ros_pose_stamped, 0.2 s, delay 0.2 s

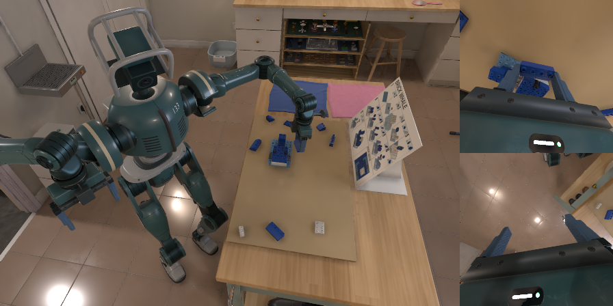R 339 -340 378, 0 0 -100, 0 100 0, 110. L 386 453 94, -1 0 -100, 78 -62 -1, 63. Base. Camera 913 -365 1008, -54 45 -71, 68 74 -5
right_pose: {position: {x: 0.3393, y: -0.3402, z: 0.3778}, orientation: {x: 0.000, y: 1.000, z: 0.000, w: 0.000}}
right_gripper: {position: 0.1100}
left_pose: {position: {x: 0.3863, y: 0.4529, z: 0.0940}, orientation: {x: -0.900, y: -0.436, z: 0.004, w: 0.002}}
left_gripper: {position: 0.0626}
base: {forward: 0.0000, left: 0.0000, turn_left: 0.000}

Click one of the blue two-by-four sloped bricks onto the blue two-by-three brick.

right_pose: {position: {x: 0.3394, y: -0.3401, z: 0.3778}, orientation: {x: 0.000, y: 1.000, z: 0.000, w: 0.000}}
left_pose: {position: {x: 0.3564, y: 0.4431, z: 0.0957}, orientation: {x: -0.996, y: -0.087, z: 0.008, w: 0.003}}
left_gripper: {position: 0.0526}
base: {forward: -0.0001, left: 0.0001, turn_left: 0.000}
